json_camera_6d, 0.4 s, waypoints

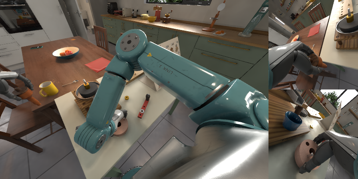R -81 178 473, 5 63 78, 42 -72 55, 93, tips 17 -16 122, 20 92 125, 3 92 126. L -502 13 408, 0 70 71, 2 71 -70, 46, tips 15 -14 125, 21 -74 125, 4 -76 125. Base. Camera 493, 0 -70 -71
{"right": {"position": [-0.081, 0.178, 0.473], "rotation": [-0.904, -0.299, 0.305, 0.424, -0.717, 0.553], "gripper": 0.093, "thumb": [0.017, -0.016, 0.122], "index": [0.020, 0.092, 0.125], "middle": [0.003, 0.092, 0.126]}, "left": {"position": [-0.502, 0.013, 0.408], "rotation": [1.000, -0.014, 0.012, 0.019, 0.711, -0.703], "gripper": 0.046, "thumb": [0.015, -0.014, 0.125], "index": [0.021, -0.074, 0.125], "middle": [0.004, -0.076, 0.125]}, "base": [0.000, 0.000, 0.000]}

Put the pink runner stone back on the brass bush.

{"right": {"position": [-0.103, 0.103, 0.425], "rotation": [-0.904, -0.302, 0.304, 0.425, -0.718, 0.551], "gripper": 0.078, "thumb": [0.012, 0.018, 0.124], "index": [0.020, 0.054, 0.119], "middle": [0.005, 0.066, 0.122]}, "left": {"position": [-0.501, 0.013, 0.407], "rotation": [1.000, -0.014, 0.012, 0.019, 0.712, -0.702], "gripper": 0.031, "thumb": [0.017, -0.041, 0.119], "index": [0.020, -0.057, 0.121], "middle": [0.004, -0.066, 0.123]}, "base": [0.000, 0.000, 0.000]}
